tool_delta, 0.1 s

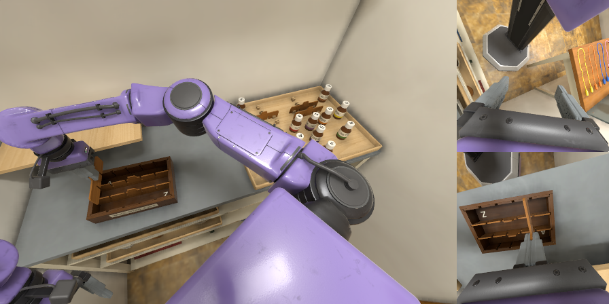R -403 482 251, 2 100 -1, -96 1 -29, 3. L -275 475 -75, 34 86 -37, -18 -32 -93, 94. Base. Head -44 55. Camera 640, 0 82 57, 100 0 0

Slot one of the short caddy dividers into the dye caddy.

R499505543499498502497 L501499500 B500500500
